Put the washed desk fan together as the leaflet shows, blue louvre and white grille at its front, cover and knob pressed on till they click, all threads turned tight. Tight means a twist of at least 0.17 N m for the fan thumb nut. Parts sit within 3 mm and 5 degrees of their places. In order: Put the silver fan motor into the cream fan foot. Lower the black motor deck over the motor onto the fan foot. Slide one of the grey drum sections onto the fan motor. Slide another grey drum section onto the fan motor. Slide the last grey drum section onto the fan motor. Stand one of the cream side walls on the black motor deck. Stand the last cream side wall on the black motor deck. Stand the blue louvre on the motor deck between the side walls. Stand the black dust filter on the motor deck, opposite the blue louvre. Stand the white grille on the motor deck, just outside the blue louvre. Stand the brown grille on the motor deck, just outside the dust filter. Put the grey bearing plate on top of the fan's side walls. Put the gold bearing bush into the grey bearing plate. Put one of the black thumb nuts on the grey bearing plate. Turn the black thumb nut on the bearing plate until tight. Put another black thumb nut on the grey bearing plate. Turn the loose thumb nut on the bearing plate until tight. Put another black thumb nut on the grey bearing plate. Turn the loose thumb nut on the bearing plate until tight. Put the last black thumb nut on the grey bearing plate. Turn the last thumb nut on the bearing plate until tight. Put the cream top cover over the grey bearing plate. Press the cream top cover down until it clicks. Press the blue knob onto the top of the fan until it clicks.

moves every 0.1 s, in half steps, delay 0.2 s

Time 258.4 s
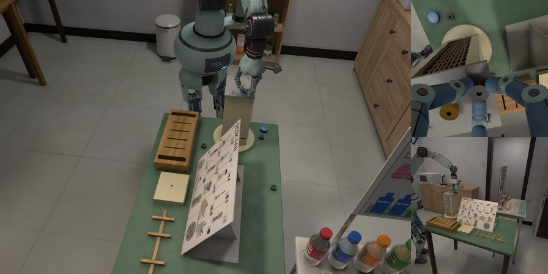C545 R544678494497600499412497453018t500483645i514508645m485509646e526573569

R502502502498604498500i490497495m510490494
R502500502498604498500
R502500502496606499500
R502500502496604499500
R502500502497604496500
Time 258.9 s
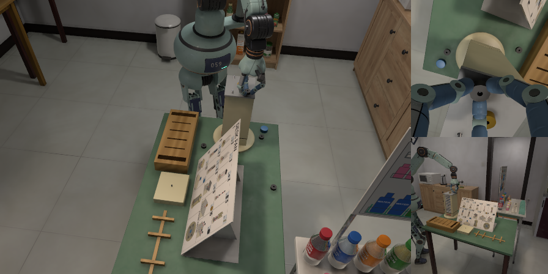C545 R543678494497600499412498548018t500484645i515509645m485509646e526573569

R502502500497588496500
R502500500498548498500
R502500502500514500500
hold
hold
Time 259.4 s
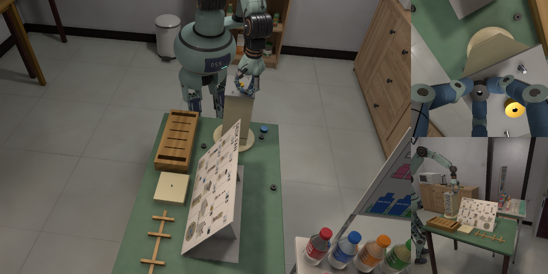C545 R543678494498600498455501590018t500484645i515509645m485509646e526573569

R504500499500494500500t500505498i493498497m506494496
R504500499500484500500t500501500i499500500m501499500
R502500500500450502500t500498500i502501500m499501500
R502502500502416502500t500496500i503502500m497502500
R502502500502400502500t500494500i505502500m495503500
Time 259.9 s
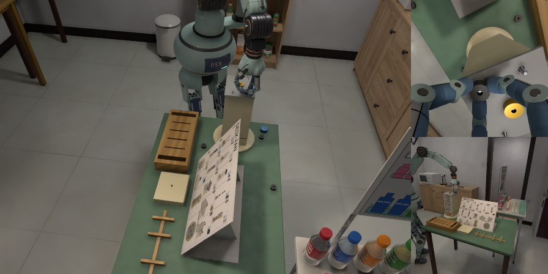C545 R543678494498600499447500585019t500483646i515510646m484509646e526573569

R500500500502396502500t500494500i506503500m494504500
R498498500502396502500i504502501
R498500500502398502500t500497501
R500500500500396502500
R500500500500396502500
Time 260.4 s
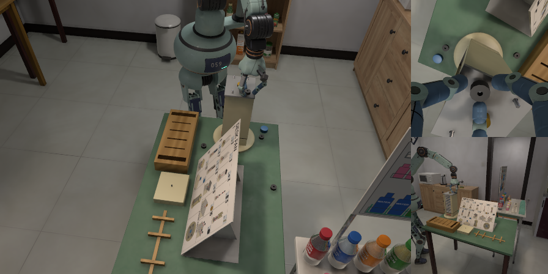C545 R543678494498600499400498507034t500476646i521513646m478513646e526573569

R500500500502396502500
R498500500502398502500m500499500
R500500498502398502500
R500500500503398504500
R500502500503398504500
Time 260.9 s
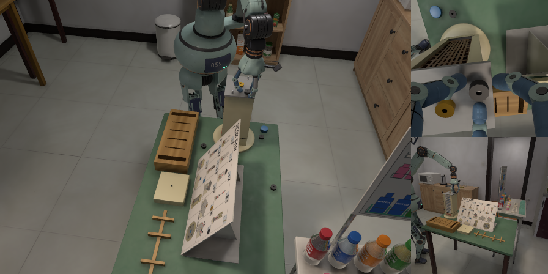C545 R543678494498600498447497415035t500474647i522513647m477513646e526573569

R500500500502396502500
R500500500502396502500
R500500500502398502500
R500500500502398502500
R500500500502398502500
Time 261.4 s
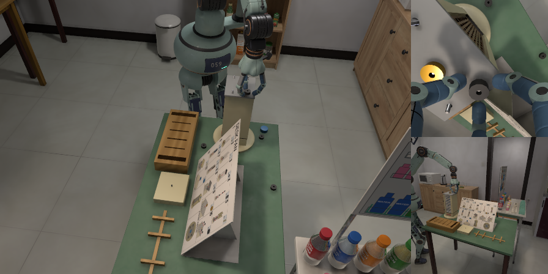C545 R543678494498600498541499409035t500474647i522513647m477512646e526573569

R500500500503398504500
R500500500503396504500
R500500500502396502500
R500500500502396502500
R500500500500398502500
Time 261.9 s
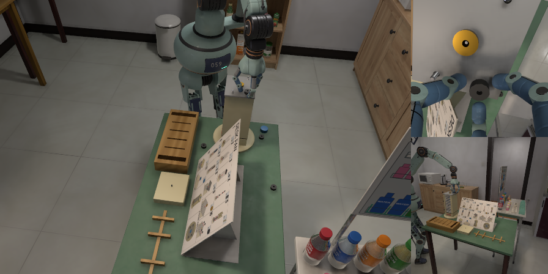C545 R543678494498600499599502483035t500474647i522513647m477512646e526573569

R500500500500398502500
R500500500502398502500
R500500500503398504500
R500500500503396504500
R500500500502396502500
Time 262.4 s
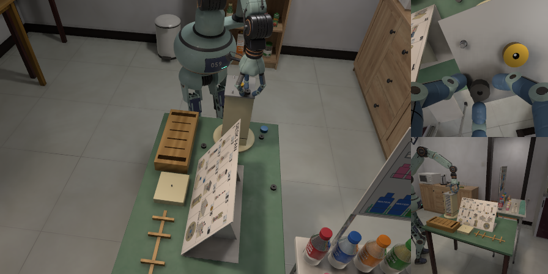C545 R543678494498600499570503572035t500474647i522513647m477512646e526573569

R500500500502398502500
R500500500502404502500
R500500500500442500500
R500500500500480500500
hold
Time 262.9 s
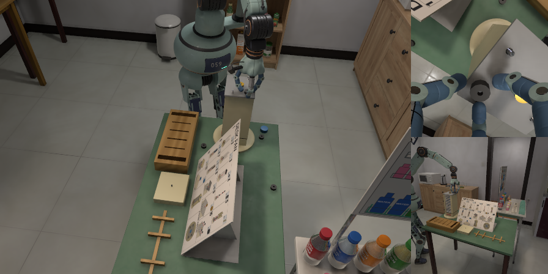C545 R543678494498600499495501600035t500474647i522513647m477512646e526573569

hold
Rt500506500i496497500m505498501
Rm509496501
R500500500500502500500t500506500i496497500m504498500
R500500500500504500500t500506500i495497500m505497500
R500500500500506500500i495498500
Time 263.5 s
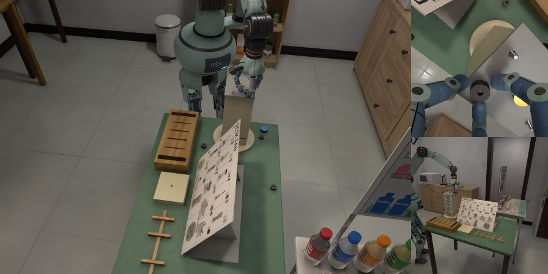C545 R543678494498600499492501600026t500479647i519511647m482510647e526573569

R500500500500514500500t500504498i496498498m506496498
R500500500498528500500t500506497i492496496m510494495
R500500500498562498500t500505497i494497496m509495495
R500500500498594498500i493497497m508495496
R498500500498606498500t500507497i492496496m509494496
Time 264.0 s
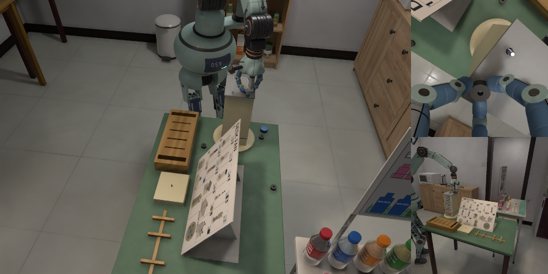C545 R543678494497600499504502600019t500483647i516509646m485509647e526573569

R498498500497608496500t500508496i490496495m510493494
R500498500497610496500t500509496i489495495m511492494
R500498502498608498500i488495494m512492493
R500498502498608498500
R500498500498608498500
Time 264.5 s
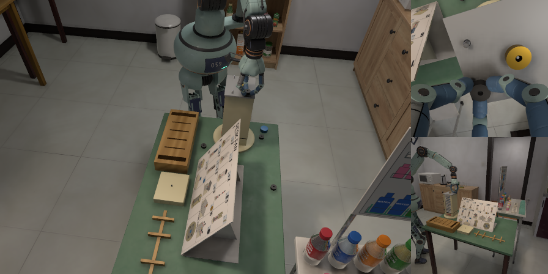C545 R543678494498600498590503544018t500483646i516508646m486509647e526573569

R500498500498608498500
R502498502498608498500
R502498500497610496500
R502498500497610496500
R502498500498610498500
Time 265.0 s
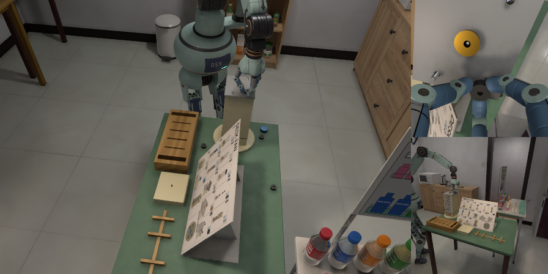C545 R543678494497600499584502446018t500483646i515508646m486508647e526573569

R500498500498608498500
R500498500498608498500
R502498500498608498500
R502498500498610498500
R500498500495610497500
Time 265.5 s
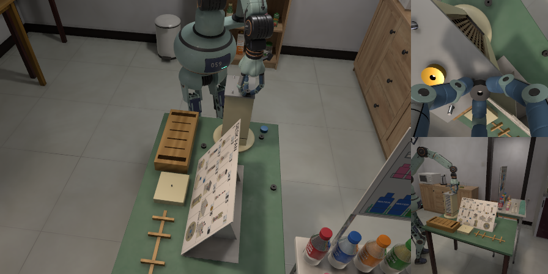C545 R543678494497600499497499400018t500483646i515508646m486508646e526574568

R500498500495608497500i490495495
R500498500498608498500
R500498498498608498500
R500498498498610498500
R500498498498610498500
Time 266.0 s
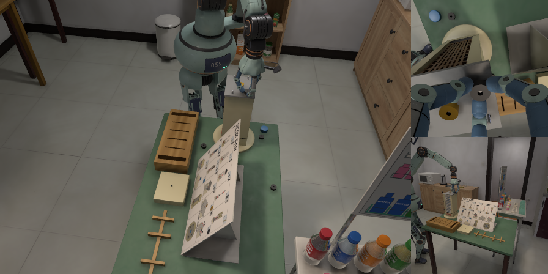C545 R543678494498600499413498451018t500483646i516508646m486508646e526573569

R500498500498608498500
R498496500498608498500
R498496500497608496500
R498498500497608496500
R498498500498602498500
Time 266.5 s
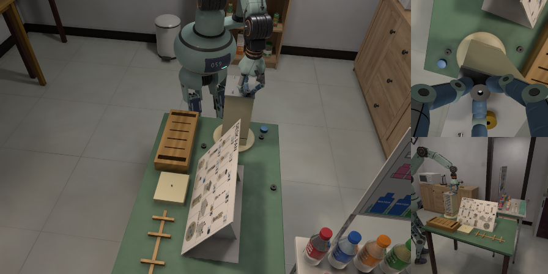C545 R544678494499600499413499550018t500483646i516508646m486508646e525573569

R498498500500564500500
R498498500500522500500
hold
hold
R498496500500496500500t500505498i495497498m506496497
